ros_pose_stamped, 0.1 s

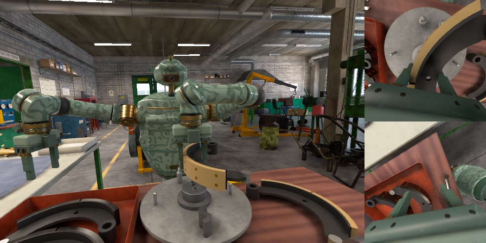R 512 -413 152, -1 -1 -100, -99 14 1, 74. L 552 60 160, -2 0 -100, -5 100 0, 58. Base. Camera 1040 13 358, -99 4 -14, 5 100 -4
right_pose: {position: {x: 0.5117, y: -0.4130, z: 0.1524}, orientation: {x: 0.655, y: -0.756, z: 0.001, w: 0.006}}
right_gripper: {position: 0.0744}
left_pose: {position: {x: 0.5519, y: 0.0600, z: 0.1600}, orientation: {x: 0.023, y: -1.000, z: 0.000, w: 0.008}}
left_gripper: {position: 0.0578}
base: {forward: 0.0000, left: 0.0000, turn_left: 0.000}

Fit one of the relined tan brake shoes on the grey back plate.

right_pose: {position: {x: 0.5102, y: -0.4133, z: 0.1529}, orientation: {x: 0.655, y: -0.756, z: 0.001, w: 0.005}}
left_pose: {position: {x: 0.5566, y: -0.0020, z: 0.1684}, orientation: {x: 0.024, y: -1.000, z: -0.005, w: -0.003}}
left_gripper: {position: 0.0475}
